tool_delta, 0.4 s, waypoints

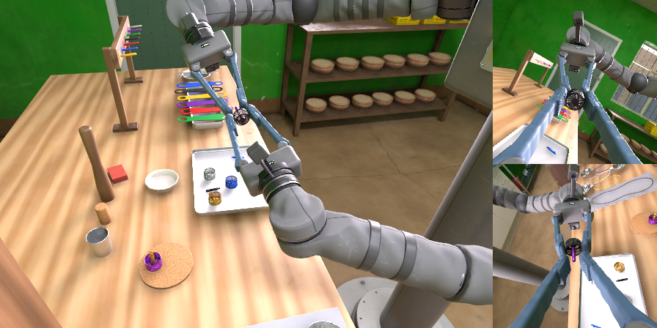R -18 291 589, 45 58 -68, -89 31 -33, 16. L -2 299 550, -37 -24 90, 90 -33 28, 28. Camera 1308, 1 60 80, 100 -2 0

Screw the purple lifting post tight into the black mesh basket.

R500501501496517463500 L501500499500500379495
